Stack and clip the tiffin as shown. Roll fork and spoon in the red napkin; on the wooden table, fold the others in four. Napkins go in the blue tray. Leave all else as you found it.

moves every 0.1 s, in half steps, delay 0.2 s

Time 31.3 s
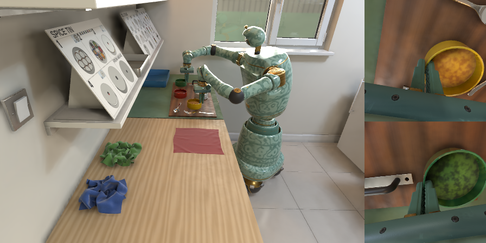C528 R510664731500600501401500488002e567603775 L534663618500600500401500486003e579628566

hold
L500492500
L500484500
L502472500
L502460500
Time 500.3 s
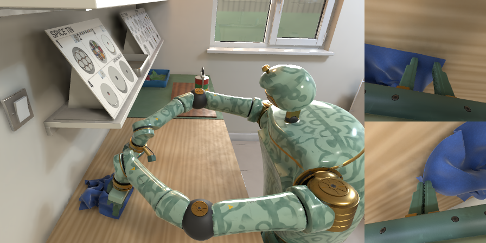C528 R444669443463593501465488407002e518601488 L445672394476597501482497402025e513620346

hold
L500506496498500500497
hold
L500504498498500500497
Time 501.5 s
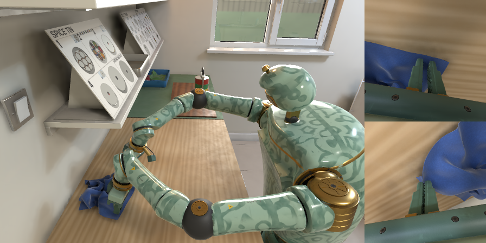C528 R444669443463593501465488407002e518601488 L445672394476597501481496402010e513620347

hold
L500506498498500500504
hold
L500506498500500500495
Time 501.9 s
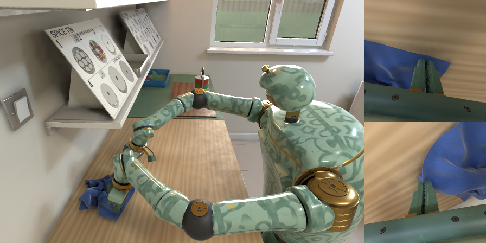C528 R444669443463593501465488407002e518601488 L445672394476597501481497402007e513620346

hold
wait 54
L500500498
L500500498498500498500
L502496498
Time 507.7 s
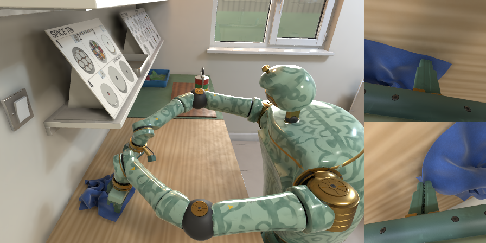C528 R444669443463593501465488407002e518601488 L445672394476597501481497402000e513620346

L502492498498500496508
L500492498500502496500
L500494498500504498507
L500496496500504498500
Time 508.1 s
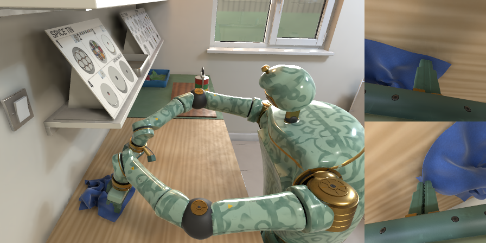C528 R444669443463593501465488407002e518601488 L445671394478598501481496402006e513619348

L500498496502506498506
L500498498502506498500
L500498496500506498506
L500498496500506498500
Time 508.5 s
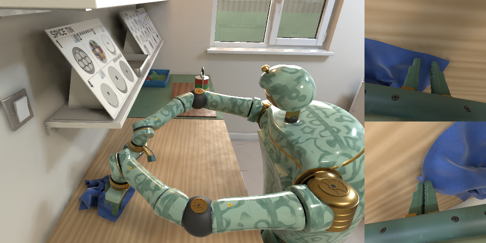C528 R444669443463593501465488407002e518601488 L445671393480598502477497403019e513619348

L500498496502504498506
L502500496502504498500
L502500496500506498506
L500498496500506498500
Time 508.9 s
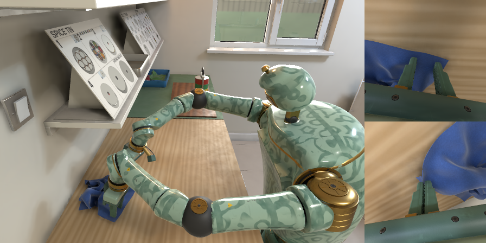C528 R444669443463593501465488407002e518601488 L444670392482598504473498404031e513619348

L500498498502504498500
L500500498
L500504498500502498500
L502504498
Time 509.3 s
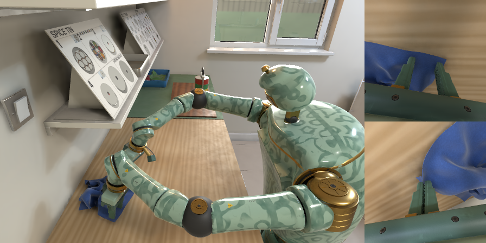C528 R444669443463593501465488407002e518601488 L444671392483598505470500405037e513619348

L502502500
hold
hold
L502500500
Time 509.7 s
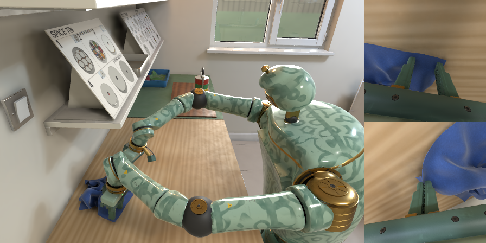C528 R444669443463593501465488407002e518601488 L444671391484599505470500405037e513619348

L500504500
L500506500
L500506500
hold
hold
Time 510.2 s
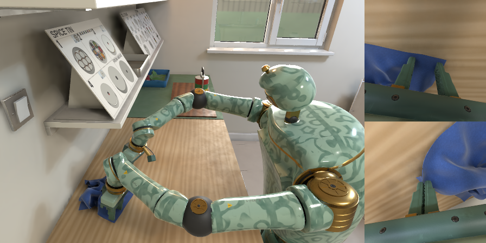C528 R444669443463593501465488407002e518601488 L444672391484599504470499405037e513620349

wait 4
L500506500500500500497
hold
L500504500
hold
hold
hold
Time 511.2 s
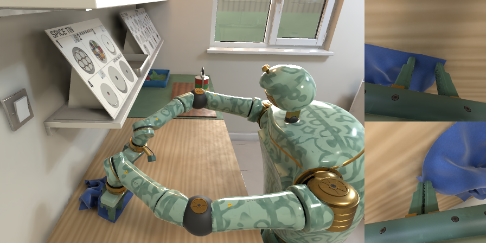C528 R444669443463593501465488407002e518601488 L444672391484599504470499405034e513620349

L502506500502500500497
hold
L502506502500500500497
hold
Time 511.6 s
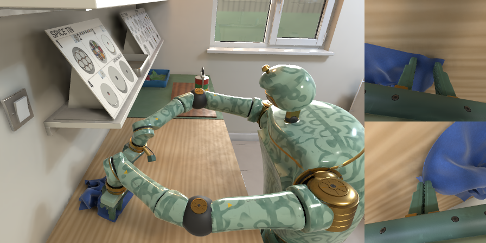C528 R444669443463593501465488407002e518601488 L444672391484599505469499405031e513620348

L502506502500500500497
hold
L502506500502500500497
hold
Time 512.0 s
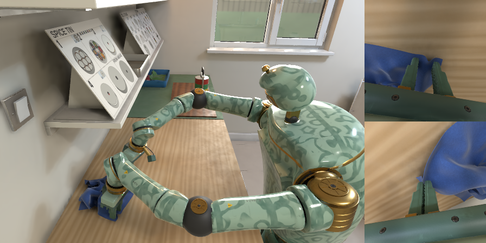C528 R444669443463593501465488407002e518601488 L444672391483599504469499405025e513620349

hold
hold
L500506500500500498496
hold
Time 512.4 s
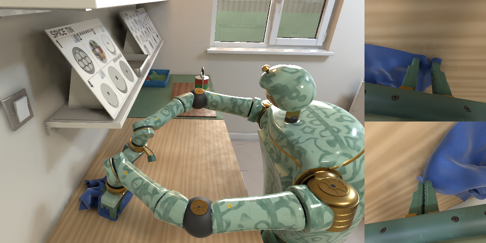C528 R444669443463593501465488407002e518601488 L444672391483598505469499405022e513620348

hold
hold
L502504500500500500496
hold
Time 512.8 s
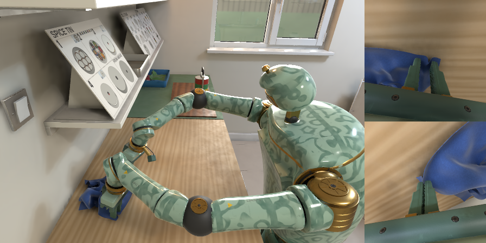C528 R444669443463593501465488407002e518601488 L444672391484599505469499405018e513620349

L502506502
hold
L502506500500500500496
hold
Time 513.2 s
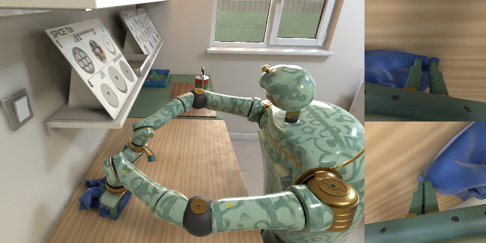C528 R444669443463593501465488407002e518601488 L444672391484599504469499405011e513620349

hold
hold
L500506500502500500497
L500506500502500500506
hold
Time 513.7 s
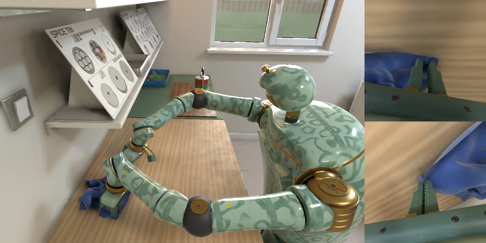C528 R444669443463593501465488407002e518601488 L444672391484599505469500405006e513620348

hold
L502506500500500500495
hold
hold
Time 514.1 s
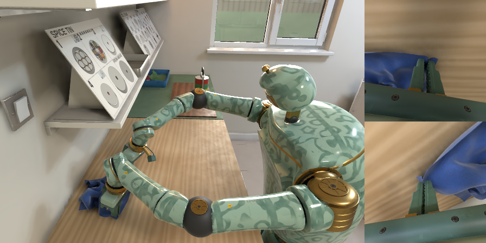C528 R444669443463593501465488407002e518601488 L444672391483599505469500405005e513620348

hold
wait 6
R508496500502502498500 L508500502500496500500
R518494499504504498500 L516494501500494502500
R530488499508508498500 L528482499502490506500
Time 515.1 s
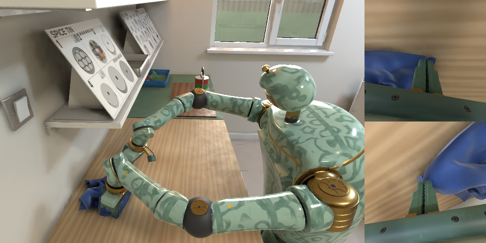C528 R445668443464593503464489407002e518601488 L445672392483598504471499404002e513620347

R544482498512510495500 L540468498502486508500
R554472496512510493500 L552458498502484508500
R560466497510510494500 L558454497502484508500
R560458499508510496500 L558448497502486508500
